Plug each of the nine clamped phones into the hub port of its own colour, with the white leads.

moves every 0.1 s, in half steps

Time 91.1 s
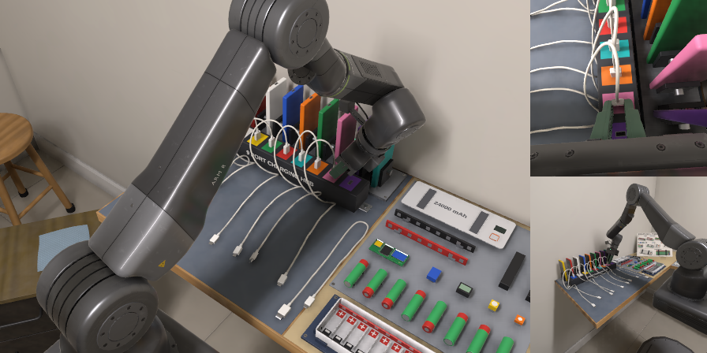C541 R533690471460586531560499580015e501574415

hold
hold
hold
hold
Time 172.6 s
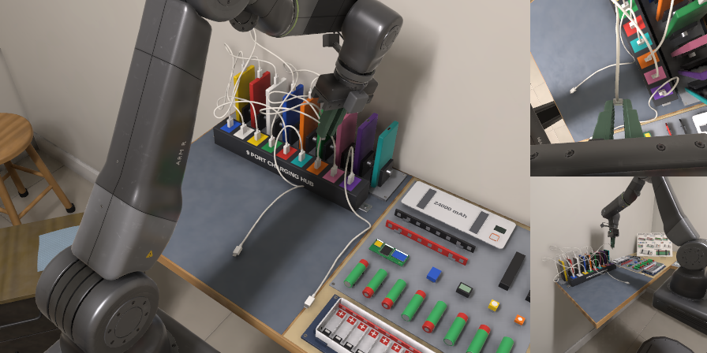C541 R524654458472596503582522553011e479552403

R553468613565460517500
R556494613557464515500
R556518608547472512500
R547536590530484508500
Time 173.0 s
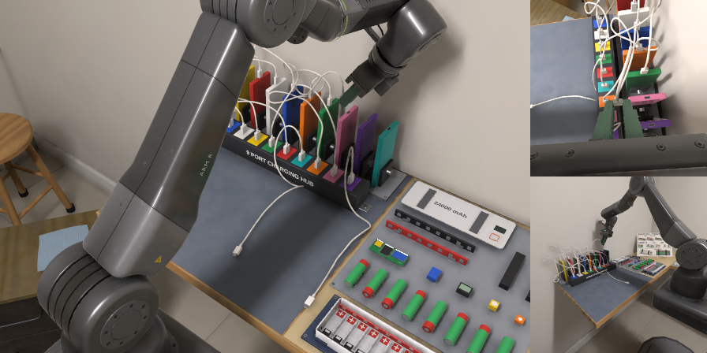C541 R537652484456584533562501579011e493564411

R535542569513494504500
R521540544
R512536526
R504526511
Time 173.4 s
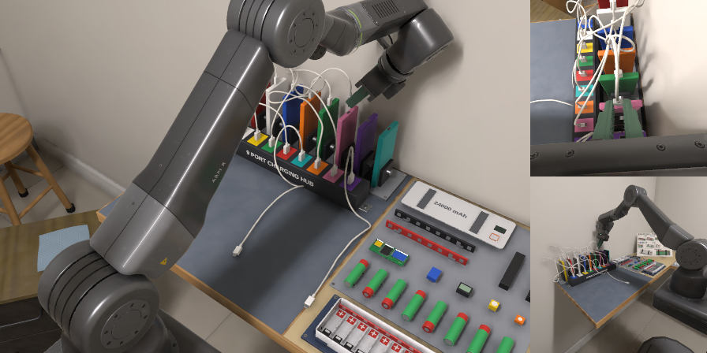C541 R542660493454582535561500580011e500575418

R499518502
hold
hold
hold
R500506500
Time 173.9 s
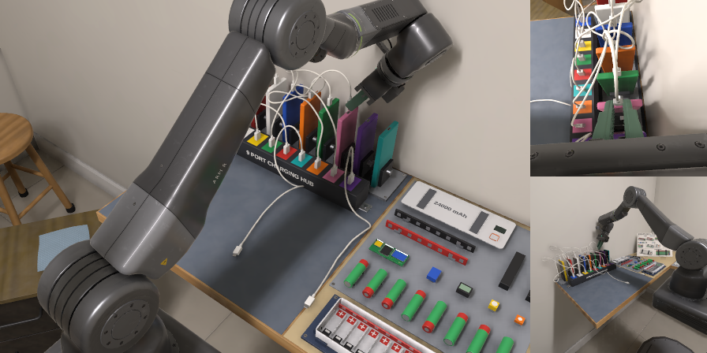C541 R542661493455582535561500579011e500577419

R499512502
R497514501
R498510499
R499508497
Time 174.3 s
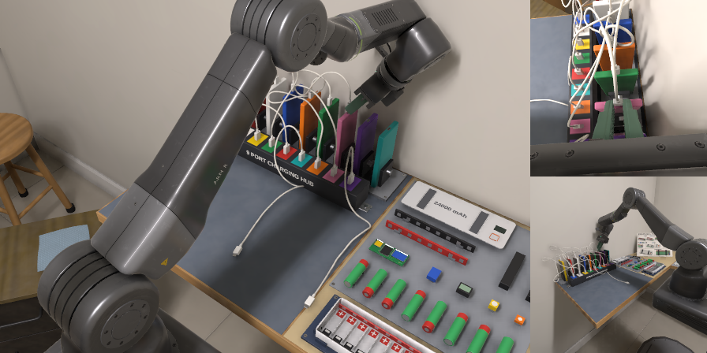C541 R542664494455582535561500579011e501578420

R499510497
R498516499
R498520499
R498522499
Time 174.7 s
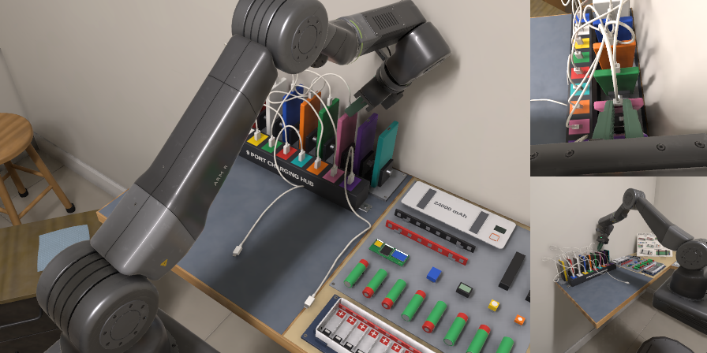C541 R542665494454582535561500579011e501579420

R498522499
hold
hold
R498512499
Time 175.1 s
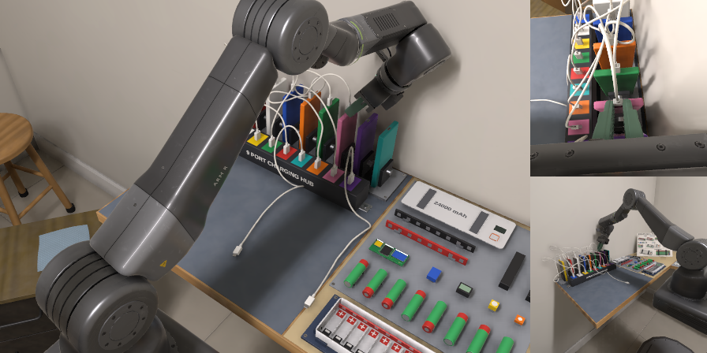C541 R542666494454581536561499580011e502579420

R498504499496500498511
R498502499
hold
hold
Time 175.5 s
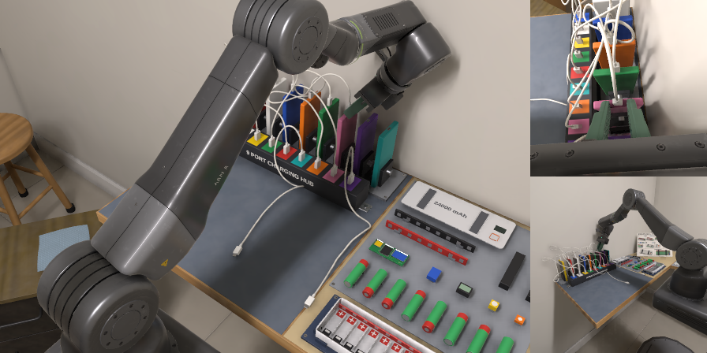C541 R542666494454582535561500580022e501579420

hold
hold
R500494496
R505486489
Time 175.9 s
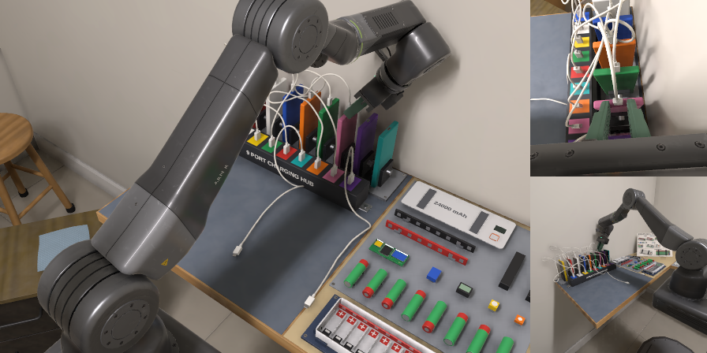C541 R542666493454582535561500580022e501579420

R508474479
R497462456
R479456434496502498500
R453454414486512497500
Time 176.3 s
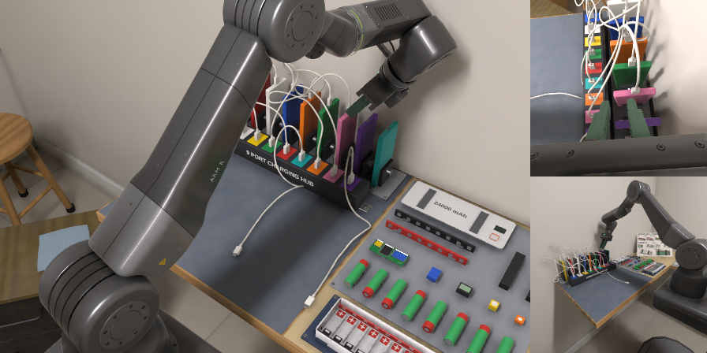C541 R541659485455582535561500579022e499571414

R432460404473524496500
R426468394459536493500
R429478387448542492500
R445496377444546492500
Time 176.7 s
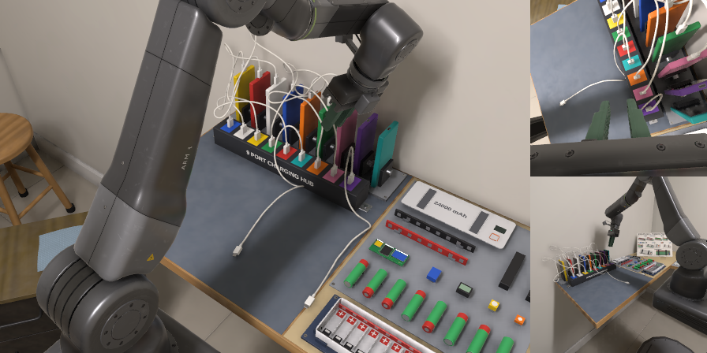C541 R526652460467593517581518556022e483552401

R460516369440550490500
R476534365438552489500
R486544366438552489500
R491550366438550489500
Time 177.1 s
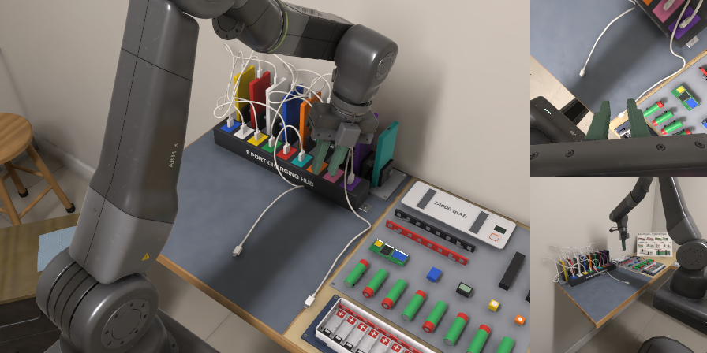C541 R521659432475596487596526512022e476547396

R491550366438550489500
R489554369438552489500
R490564377440552490500
R485582396442550491500
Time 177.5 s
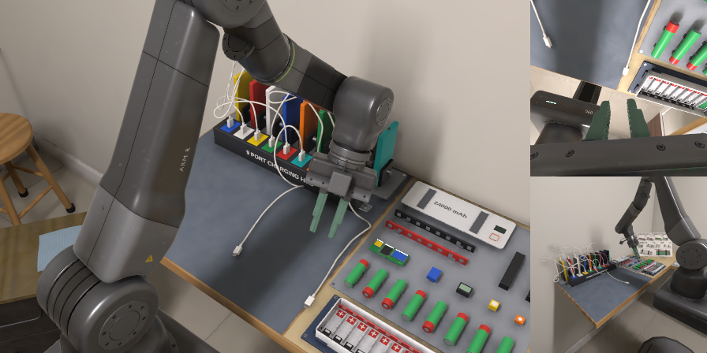C541 R519672405471585457593515467022e482551399

R479596420446546491500
R478592449462532492500
R482578469478516496500
R487556482490506497500
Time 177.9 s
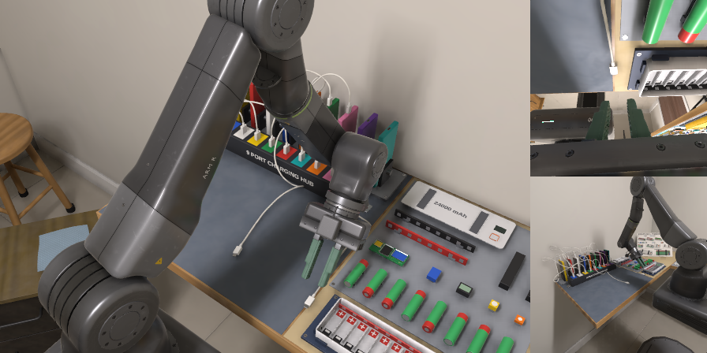C541 R516690396464574444585500447022e495565410

R490538488
R494518495
hold
hold
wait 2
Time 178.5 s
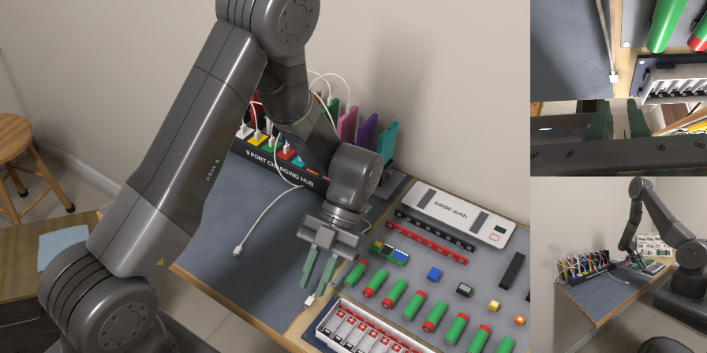C541 R515694395464574443584500446022e497568412

R497508501
R498518504
R497526505500502500500
R498530504
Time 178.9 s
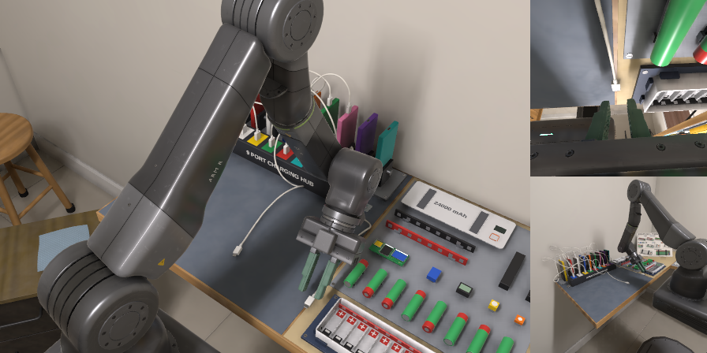C541 R515698396464574444584500446022e498570414

R497530501
R497526501
R497518501
R498512499
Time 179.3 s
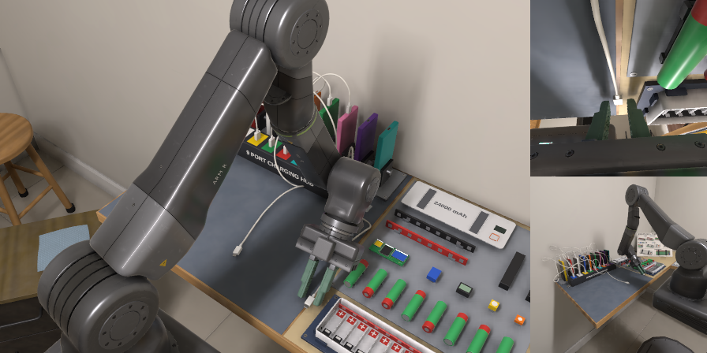C541 R514703396464574444584500446022e501575416

hold
hold
R498500499500500500478
R498500499
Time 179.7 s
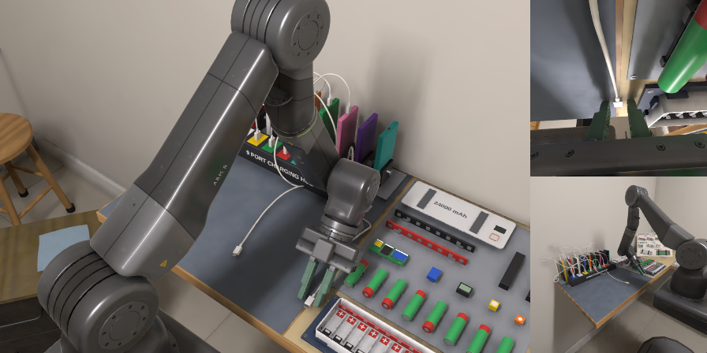C541 R514704396464574444584500446022e501575417

hold
hold
hold
hold
R501482503
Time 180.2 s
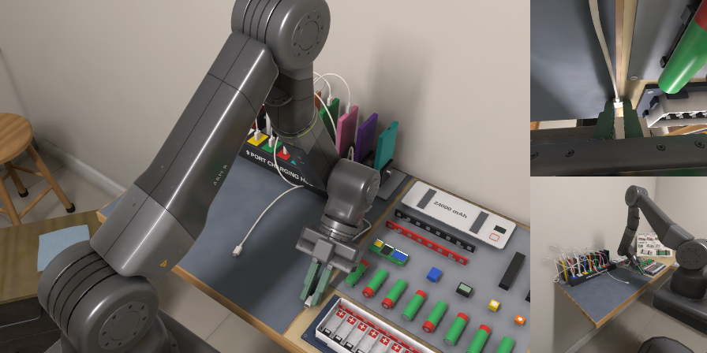C541 R515704396464574444584500446011e501576417

R503462504502500501500
R505438507508496502500
R507418513517488502500
R512398526533476505500
